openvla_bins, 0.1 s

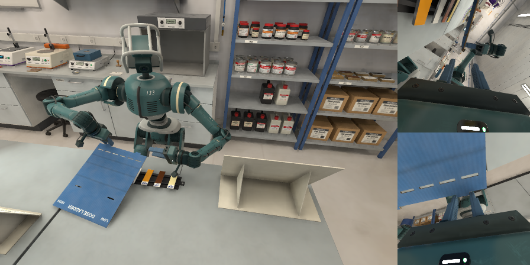R -461 51 1007, 12 49 86, -94 -22 26, 27. L -220 93 954, -96 -15 21, -10 -53 -84, 40. Base. Camera 751, 2 -82 -57

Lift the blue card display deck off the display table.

128 116 134 132 130 130 1 125 130 128 128 134 134 92 128 128 128
